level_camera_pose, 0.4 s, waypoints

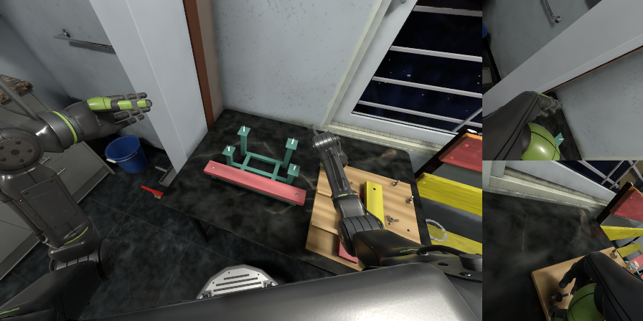R 378 637 464, 0 100 1, 96 0 27, 17, tips 15 24 124, 15 69 126, 7 44 74, -10 40 66, -22 40 60. L -217 234 351, 87 11 49, 49 -40 -78, 96, tips 15 12 123, 21 -106 124, 4 -106 125, -13 -107 122, -28 -104 102. Base. Head -8 52. Camera 667, 0 79 61, 100 0 0
R595659366500600501596500527017t500500500i500500500m500500500r500500500l500500500 L446559338587511549549460422096t500500500i500500500m500500500r500500500l500500500 B500500500 E500500

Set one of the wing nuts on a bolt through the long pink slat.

R595661366500600501596500527017i500500501 L446559338587511549548460422096
